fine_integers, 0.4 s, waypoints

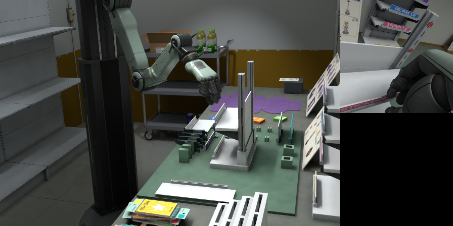R 680 57 248, 8 11 -99, 99 -13 7, 14, tips 20 40 149, 31 72 150, 8 73 150, -13 49 80. Base. Camera 1916 -996 705, -79 54 -30, 58 81 -5
67986,5669,24767,-23334,-20463,-2151,1403,1967,3958,14852,3112,7223,14983,777,7319,14969,-1348,4869,7987,0,0,0

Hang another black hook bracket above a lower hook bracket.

62322,1048,17349,-26976,-14850,-2759,1388,1964,3970,14851,3111,7304,14984,775,7313,14966,-1347,4867,7957,6,0,6
